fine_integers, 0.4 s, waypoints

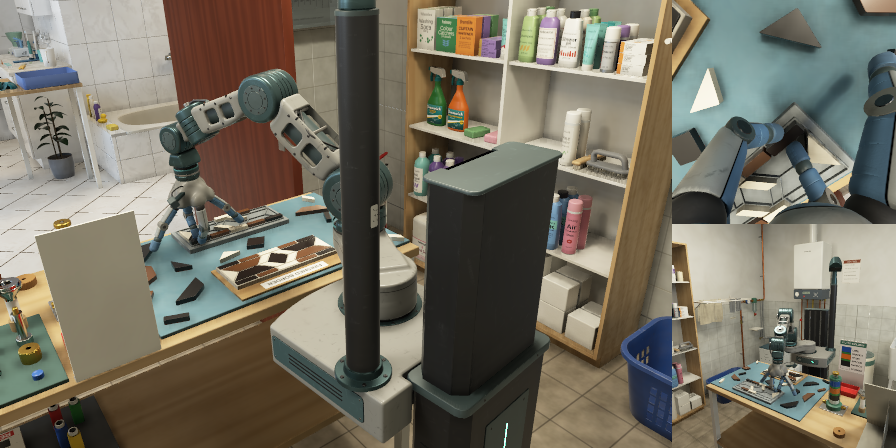R 641 54 894, -1 -4 -100, 99 -12 0, 12, tips 0 -14 157, 115 0 145, 0 17 158, -116 0 145. Base. Camera -563 653 1510, 68 -60 -42, -67 -74 -3
64067,5402,89385,23330,20689,-438,1164,0,-1368,15737,11545,0,14465,0,1695,15773,-11588,0,14476,0,0,0

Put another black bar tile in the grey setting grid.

64070,5404,89981,23327,20692,-435,0,0,-1136,15639,11553,0,14457,0,1307,15542,-11624,0,14419,2,0,2
